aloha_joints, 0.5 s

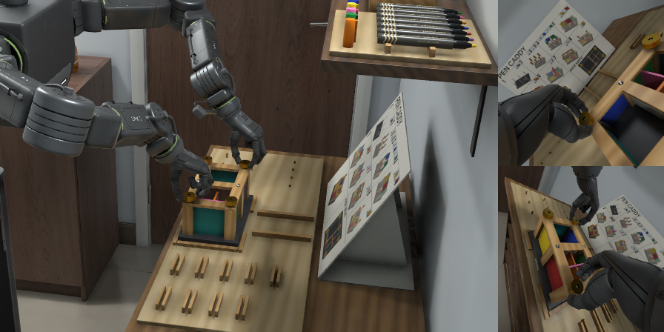R joints 96 47 -117 127 43 -48 66, 442 -87 120, -1 0 -100, 82 57 -1, 32, tips 12 17 105, 20 62 105, 6 62 105, -8 33 55, -17 32 50. L joints 91 38 -109 110 46 -58 76, 534 92 119, 0 1 -100, -98 22 0, 18, tips 12 -23 104, 20 -55 105, 5 -54 104, -8 -34 52, -18 -33 47. Torso joints 787. Base. Camera 726 -1442 868, -11 89 -44, 99 14 4
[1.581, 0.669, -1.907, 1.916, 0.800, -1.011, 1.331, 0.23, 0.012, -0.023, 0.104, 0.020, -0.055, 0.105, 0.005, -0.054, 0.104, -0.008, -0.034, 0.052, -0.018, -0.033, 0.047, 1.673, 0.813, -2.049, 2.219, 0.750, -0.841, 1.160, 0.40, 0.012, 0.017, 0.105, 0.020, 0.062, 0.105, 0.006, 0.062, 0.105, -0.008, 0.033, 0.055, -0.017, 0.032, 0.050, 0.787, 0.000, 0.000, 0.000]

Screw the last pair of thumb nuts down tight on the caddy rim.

[1.641, 0.706, -1.992, 1.695, 1.687, -0.555, -0.170, 0.02, 0.014, -0.036, 0.101, 0.019, -0.046, 0.103, 0.005, -0.052, 0.103, -0.009, -0.034, 0.048, -0.018, -0.034, 0.044, 1.662, 0.812, -2.047, 2.216, 0.741, -0.842, 1.162, 0.40, 0.013, 0.017, 0.105, 0.020, 0.062, 0.105, 0.005, 0.062, 0.105, -0.008, 0.033, 0.055, -0.017, 0.032, 0.050, 0.789, 0.000, 0.000, 0.000]
